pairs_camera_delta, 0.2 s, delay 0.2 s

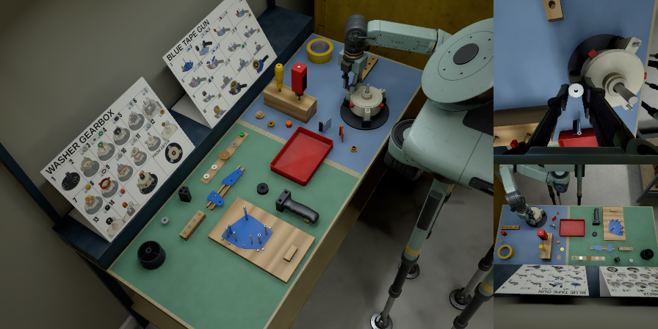R 367 -280 1708, 10 59 80, 73 51 -46, 23. Base. Camera 1343, -10 -59 -80

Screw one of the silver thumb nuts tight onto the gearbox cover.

position x=+1 y=+1 z=+0 rotation rx=+3.5 ry=+21.1 rz=+28.8 grip=-10 | base forward=+0 left=+0 turn_left=+0.0
